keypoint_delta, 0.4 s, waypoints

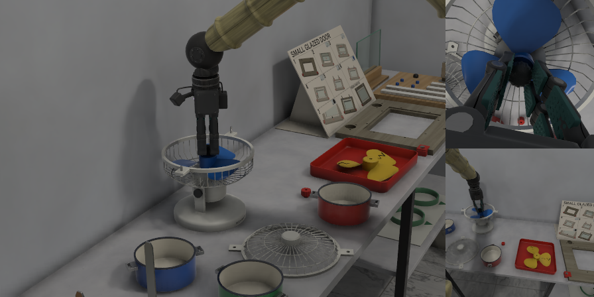R -50 631 1560, 0 100 0, -4 0 100, 25. Camera 822, -1 38 92, 100 2 0

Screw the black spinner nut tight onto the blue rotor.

R500499499503501487502501511
